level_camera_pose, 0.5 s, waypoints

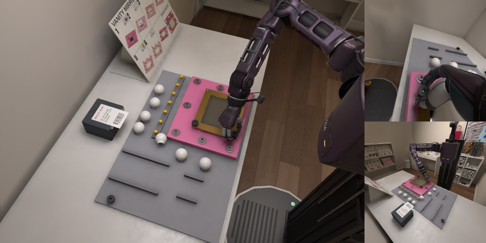R 227 878 565, 32 93 -16, -70 12 -71, 30, tips 13 18 105, 20 60 105, 5 61 105, -8 33 55, -18 33 49. Base. Camera 943, 3 82 57, 100 -4 0
R557720391532593484430512429030t500500500i500500500m500500500r500500500l500500500 B500500500

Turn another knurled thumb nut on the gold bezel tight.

R557719391516599501437510423030i500501500m500499500r500500501l501499501
